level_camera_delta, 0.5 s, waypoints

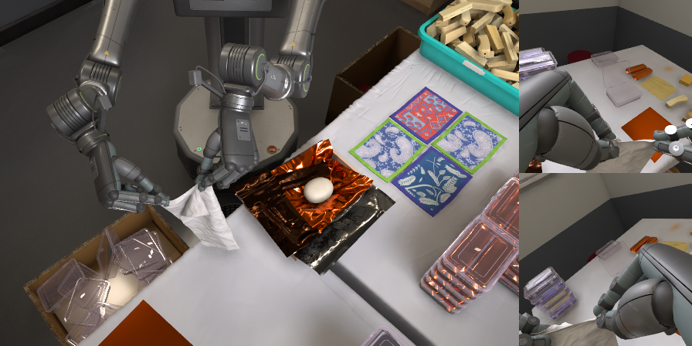R -178 780 442, 85 51 -13, -15 1 -99, 0, tips 13 50 148, 22 60 149, 8 54 74, -12 51 67, -26 49 60. L -95 763 471, -54 80 -26, -47 -3 88, 0, tips 17 -45 149, 20 -60 149, 8 -54 75, -12 -51 67, -26 -50 60. Camera 1842, 2 84 55, 100 -2 0

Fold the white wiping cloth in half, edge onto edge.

R500528459499516498500t506515495i500486494m500500500r500499500l501500500 L503528452494493506500t502481494i503516495m500500500r499500500l501501500
